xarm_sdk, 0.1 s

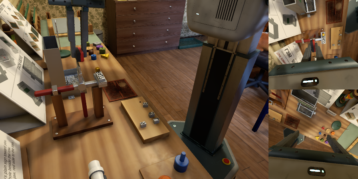R 444 -444 347, 0 0 -100, 0 -100 0, 128. L 632 -110 250, 12 3 -99, -94 31 -10, 17. Base. Camera 843 357 452, -56 -62 -55, -75 66 3
right.set_servo_cartesian([443.7, -443.6, 347.2, -179.9, 0.1, 0.0])
right.set_gripper_position(850)
left.set_servo_cartesian([632.2, -110.1, 249.7, -174.1, 3.8, -108.0])
left.set_gripper_position(111)
base.move(0.0, 0.0, 0.0)

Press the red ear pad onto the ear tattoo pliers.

right.set_servo_cartesian([443.6, -444.1, 347.0, -179.8, 0.1, 0.0])
left.set_servo_cartesian([633.1, -110.1, 247.9, -174.0, 3.9, -107.9])
left.set_gripper_position(0)
base.move(0.0, 0.1, 0.0)
